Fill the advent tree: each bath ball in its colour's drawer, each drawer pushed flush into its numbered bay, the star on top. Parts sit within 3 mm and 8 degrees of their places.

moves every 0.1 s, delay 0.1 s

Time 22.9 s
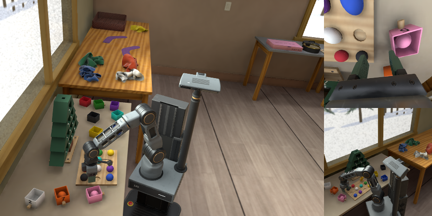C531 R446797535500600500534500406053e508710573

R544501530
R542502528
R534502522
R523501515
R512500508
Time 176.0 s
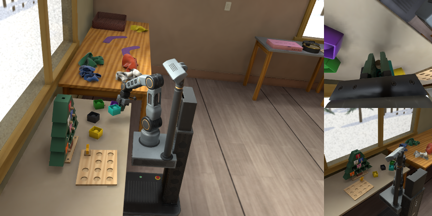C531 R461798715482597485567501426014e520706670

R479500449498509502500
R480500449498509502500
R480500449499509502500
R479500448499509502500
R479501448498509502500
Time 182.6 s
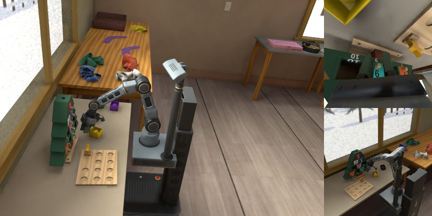C531 R412792630473592472572500430025e500709661

R503500509502480499500
R503501509502481499500
R503500509502481499500
R503500509502481498500
R503500510502481498500
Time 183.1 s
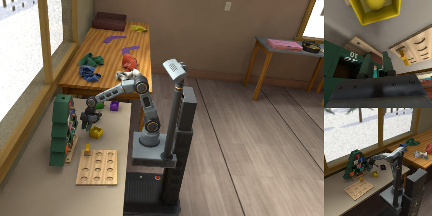C531 R414792635485594468591501460025e498710662

R502501510503481499500
R502501509503481500500
R502500509502480500500
R502500510502481500500
R501500510502481500500
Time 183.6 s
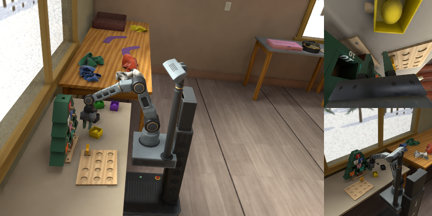C531 R415792640498595469600501494025e494712663

R501500510503481500500
R501501510503481500500
R501501510502481500500
R501500510502481500500
R500500511503481501500
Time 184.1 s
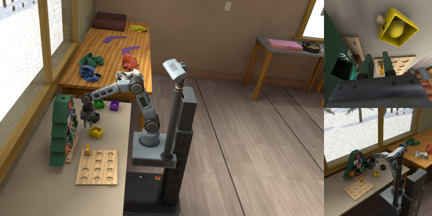C531 R415792645507596474596501528025e490713664

R500500510503481501500
R500500510502481501500
R500500510502481501500
R499500511502481501500
R499500511502481501500
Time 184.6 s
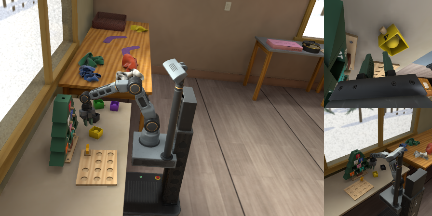C531 R415792651513597481581501559025e488714664

R499501511502481501500
R499500510502481502500
R498500510502481502500
R498500511501481502500
R497500510501482502500
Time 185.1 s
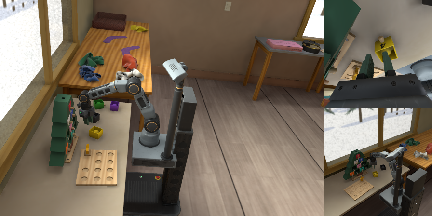C531 R414792656515598490556500583025e486715665

R498500508501485501500
R499500505501490501500
R499500503501495501500
R500500502500498500500
R500500500500499500500
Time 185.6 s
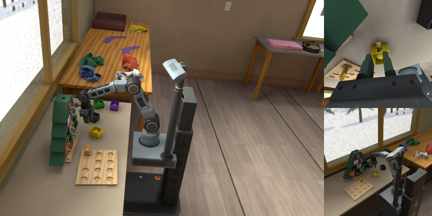C531 R413792659515599494538500592025e485716665

R500500500
hold
hold
hold
R498510502
R496521503
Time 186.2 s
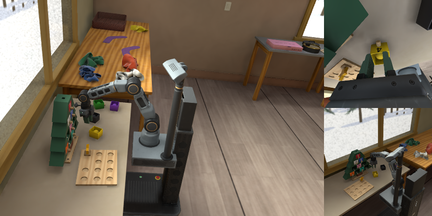C531 R413792659515599494538500593025e485716665

R498534503
R502540500
R504537499
R504529498
R503521499
